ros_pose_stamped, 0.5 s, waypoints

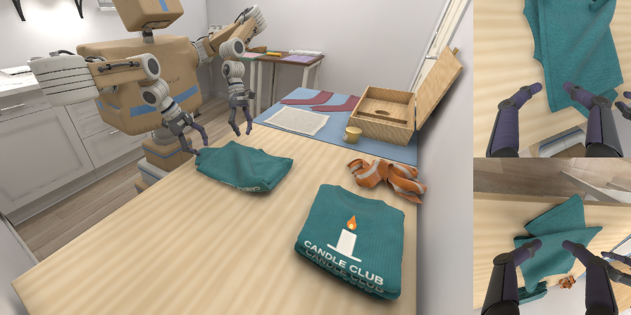R 356 -110 57, 36 33 -87, -14 95 29, 33, tips 0 -25 146, 0 25 147. L 427 54 67, 40 -31 -87, -19 -95 25, 34, tips 0 26 146, 0 -24 147. Base. Camera 841 -574 468, -48 67 -57, 82 57 -1
right_pose: {position: {x: 0.3563, y: -0.1098, z: 0.0568}, orientation: {x: -0.043, y: 0.967, z: 0.160, w: 0.193}}
right_gripper: {position: 0.0331}
right_thumb: {thumb_x: 0.0000, thumb_y: -0.0251, thumb_z: 0.1458}
right_index: {index_x: 0.0000, index_y: 0.0245, index_z: 0.1466}
left_pose: {position: {x: 0.4269, y: 0.0544, z: 0.0666}, orientation: {x: 0.963, y: -0.067, z: 0.216, w: 0.144}}
left_gripper: {position: 0.0339}
left_thumb: {thumb_x: 0.0000, thumb_y: 0.0261, thumb_z: 0.1456}
left_index: {index_x: 0.0000, index_y: -0.0243, index_z: 0.1468}
base: {forward: 0.0000, left: 0.0000, turn_left: 0.000}

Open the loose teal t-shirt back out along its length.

right_pose: {position: {x: 0.3609, y: -0.0686, z: 0.0694}, orientation: {x: -0.075, y: 0.967, z: 0.128, w: 0.208}}
right_gripper: {position: 0.0336}
right_thumb: {thumb_x: 0.0000, thumb_y: -0.0253, thumb_z: 0.1459}
right_index: {index_x: 0.0000, index_y: 0.0245, index_z: 0.1465}
left_pose: {position: {x: 0.5052, y: 0.0498, z: 0.0824}, orientation: {x: 0.957, y: -0.105, z: 0.249, w: 0.108}}
left_gripper: {position: 0.0336}
left_thumb: {thumb_x: 0.0000, thumb_y: 0.0253, thumb_z: 0.1467}
left_index: {index_x: 0.0000, index_y: -0.0243, index_z: 0.1469}
